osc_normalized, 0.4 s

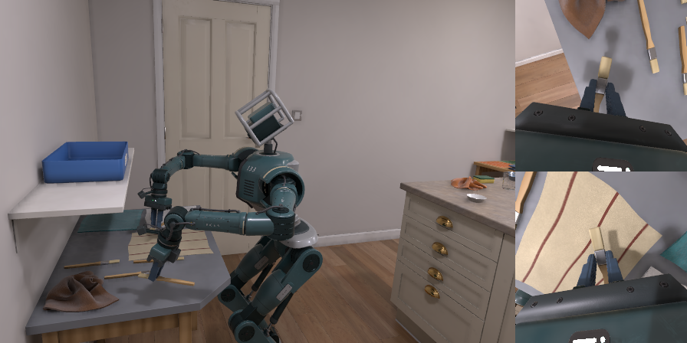R 499 -66 829, 13 14 -98, 71 -70 -1, 19. L 527 371 843, 31 -20 -93, -53 -85 0, 19. Base. Camera 565 1397 1426, -32 -92 -24, -95 32 4

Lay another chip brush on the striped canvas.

[0.075, 0.209, -0.027, -0.002, -0.005, 0.371, 0.74, -0.059, -0.030, 0.007, 0.001, -0.006, -0.235, 0.75, 0.000, 0.000, 0.000]
